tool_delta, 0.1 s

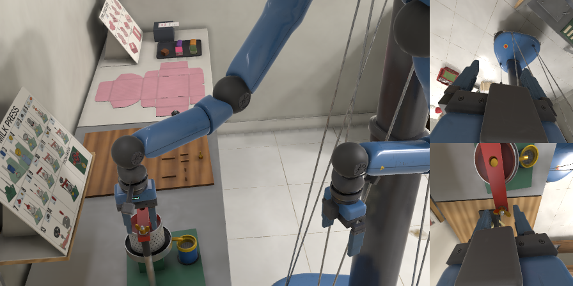R -229 870 922, 0 100 0, 99 0 17, 50. L 251 870 859, 0 100 0, -39 0 92, 94. Base. Camera 1115, -3 57 82, 100 5 0

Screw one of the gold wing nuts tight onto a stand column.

R499501500500500500500 L500499500500500500500 B500500500
